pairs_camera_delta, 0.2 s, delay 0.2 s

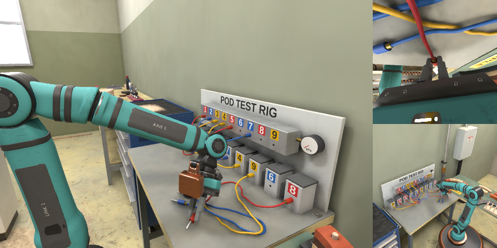R 24 282 637, -26 94 -22, 86 13 -49, 13. Camera 479, -2 -96 -28

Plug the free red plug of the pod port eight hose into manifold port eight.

position x=+0 y=-51 z=-39 rotation rx=-1.4 ry=-16.6 rz=-4.6 grip=-13
